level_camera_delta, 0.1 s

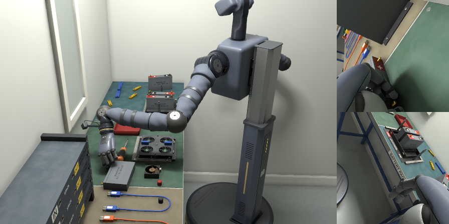R 375 723 2062, 0 100 0, -81 0 -59, 60, tips 15 10 124, 24 84 125, 6 85 125, -10 40 66, -21 39 60. L -242 857 1209, 29 96 -5, 14 1 99, 6, tips 15 -32 125, 16 -62 125, 6 -44 75, -10 -40 66, -21 -39 60. Base. Camera 874, 0 45 90, 100 0 0

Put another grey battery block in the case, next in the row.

R500500500500500500501t500500500i500500500m500500500r500501499l501500499 L502499499500500500494t500494500i500505500m500499499r499500500l500500500 B500500500
